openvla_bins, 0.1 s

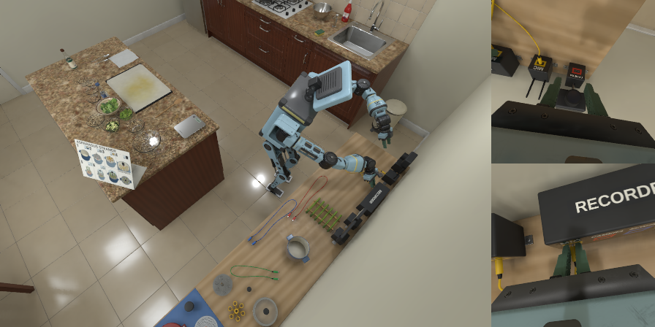R 924 156 1750, 40 78 47, -73 59 -35, 11. L 1045 -139 1783, 40 77 49, 73 -60 34, 44. Base. Camera 1643, -2 -52 -85

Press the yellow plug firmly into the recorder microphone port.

128 128 127 128 128 128 0 128 128 128 128 128 128 102 128 128 128
